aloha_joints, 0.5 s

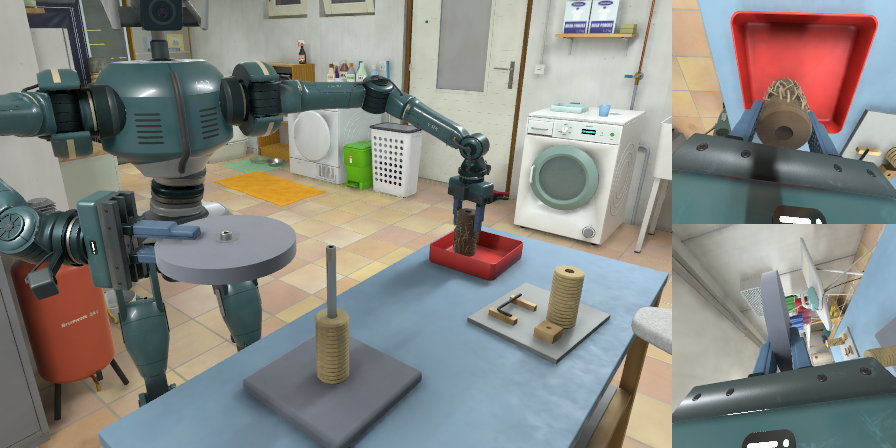R joints 102 39 -126 75 -117 -32 -50, 679 -134 357, 63 78 0, 0 0 -100, 18. L joints 96 84 -123 62 -76 67 71, 345 670 107, -1 0 -100, 99 10 -1, 57. Torso joints 460. Base. Camera 1227 -256 587, -80 47 -36, 51 86 -1
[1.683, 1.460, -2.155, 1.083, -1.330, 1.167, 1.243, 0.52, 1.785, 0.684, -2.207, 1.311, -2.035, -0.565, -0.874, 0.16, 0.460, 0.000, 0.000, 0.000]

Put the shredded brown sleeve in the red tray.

[1.622, 1.431, -2.168, 1.052, -1.278, 1.107, 1.225, 0.43, 1.783, 0.685, -2.203, 1.311, -2.033, -0.567, -0.879, 0.00, 0.460, 0.000, 0.000, 0.000]
